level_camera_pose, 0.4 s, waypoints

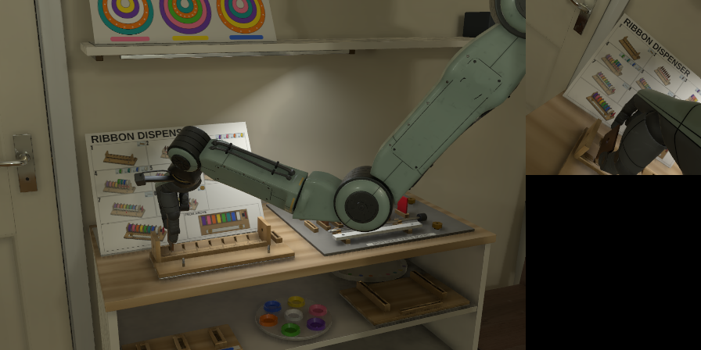R -209 460 1147, -4 99 10, -35 -10 93, 28, tips 20 24 148, 20 89 150, 8 54 75, -14 52 67. Base. Camera 542, 0 28 96, 100 0 0
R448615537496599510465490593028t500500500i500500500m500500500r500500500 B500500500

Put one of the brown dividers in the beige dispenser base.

R448616536495599512465487593013t501512498i501488497m500499501r500499501
